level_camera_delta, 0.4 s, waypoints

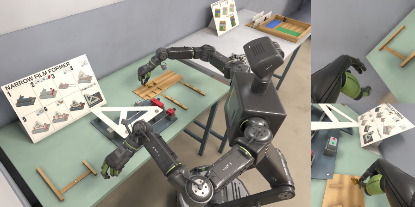R -37 897 1196, -6 100 1, -94 -6 -32, 0, tips 14 40 124, 16 53 126, 6 44 64, -10 41 57, -21 40 52. L -132 842 516, -11 98 -15, 79 18 59, 43, tips 15 -18 124, 24 -75 126, 6 -76 125, -10 -40 66, -21 -39 59. Base. Camera 980, 3 67 75, 100 -5 0

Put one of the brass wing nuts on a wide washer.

R487442420501517519500t504514495i503485494m500501498r500501499l500502498 L500500500500500500499t500500500i500500500m500499500r500500500l501500500 B500500500
